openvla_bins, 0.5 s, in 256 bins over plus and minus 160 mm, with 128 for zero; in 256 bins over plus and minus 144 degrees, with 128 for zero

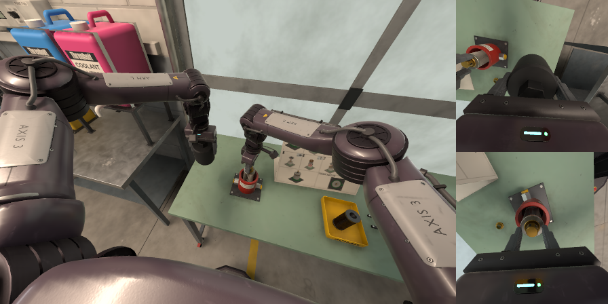R 101 69 705, 0 67 75, -50 65 -57, 42. L -102 -10 650, 0 67 74, -98 -13 12, 86. Base. Camera 1612, 0 -67 -74

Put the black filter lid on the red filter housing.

139 109 100 128 128 128 190 130 128 128 128 128 128 175 128 128 128
